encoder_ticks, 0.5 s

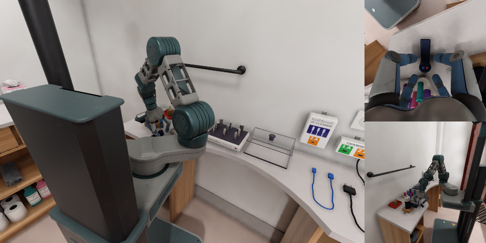R joints 52 -117 31 110 18 38 39, 399 159 838, 21 -13 -97, 95 24 18, 60, tips 0 -39 158, 41 0 158, 0 40 157, -41 0 158. Torso joints 573. Base. Camera -326 -308 1351, 81 36 -47, 41 -91 1
2645,719,2406,3300,2257,2486,2496,60,0,-39,158,41,0,158,0,40,157,-41,0,158,573,0,0,2048

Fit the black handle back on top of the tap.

2646,726,2429,3303,2251,2459,2498,56,0,-38,158,38,0,158,0,38,157,-38,0,158,573,0,0,2048
